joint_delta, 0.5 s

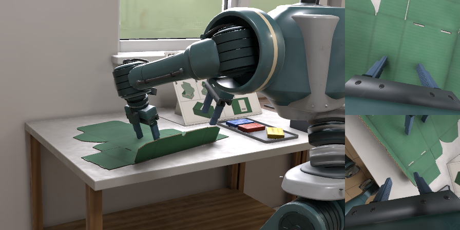R joints 86 34 -98 127 60 -85 27, 393 -87 115, 36 1 -93, 86 -37 33, 58. L joints 71 11 -84 53 90 -67 -51, 573 10 17, 1 -35 -94, -100 -1 0, 79. Torso joints 330. Base. Camera -579 1004 465, 70 -67 -23, -69 -73 3

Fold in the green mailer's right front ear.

R426626541553459503763506 L490499493501492512502501
